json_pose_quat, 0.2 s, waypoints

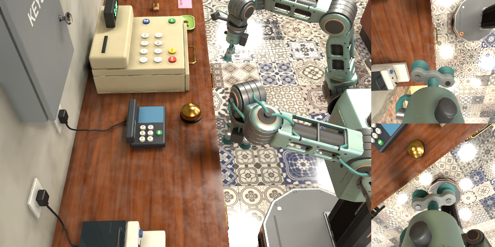R 502 -287 279, 13 5 -99, -37 -92 -10, 40. L 532 148 328, 3 -7 -100, -94 34 -6, 40. Camera 685 763 1125, -1 -65 -76, -100 3 -1
{"right": {"position": [0.502, -0.287, 0.279], "rotation": [0.040, -0.979, 0.191, -0.060], "gripper": 0.040}, "left": {"position": [0.532, 0.148, 0.328], "rotation": [0.007, 0.574, -0.818, 0.039], "gripper": 0.040}}

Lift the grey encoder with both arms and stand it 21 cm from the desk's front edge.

{}
